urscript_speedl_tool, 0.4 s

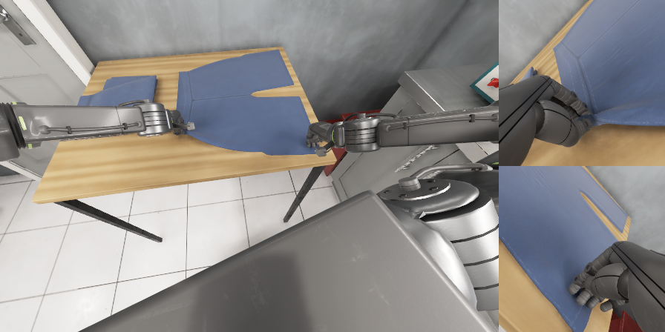R 197 471 365, -3 100 8, -30 -9 95, 0, tips 11 56 98, 18 40 105, 4 34 102, -10 38 103, -23 40 92. L -228 469 418, -1 100 9, 16 9 -98, 0, tips 14 -41 101, 19 -51 106, 5 -47 105, -11 -42 102, -24 -43 92. Base. Camera 484, 0 86 52, 100 0 0

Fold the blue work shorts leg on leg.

speedl(in_tool([0.001, 0.000, -0.028, 0.00, 0.00, 0.00]), a=5) # right
rq_move(255) # right
set_thumb([-0.008, -0.041, 0.034]) # right
set_index([0.004, 0.031, 0.021]) # right
set_middle([-0.002, 0.025, 0.013]) # right
set_ring([-0.002, 0.020, 0.003]) # right
set_little([-0.005, 0.015, 0.002]) # right
speedl(in_tool([0.000, 0.000, 0.000, 0.00, 0.00, 0.00]), a=5) # left
rq_move(255) # left
set_thumb([0.000, 0.000, 0.000]) # left
set_index([0.000, 0.000, 0.000]) # left
set_middle([0.000, 0.000, 0.000]) # left
set_ring([0.000, 0.000, 0.000]) # left
set_little([0.000, 0.000, 0.000]) # left
set_base([0.000, 0.000, 0.000])
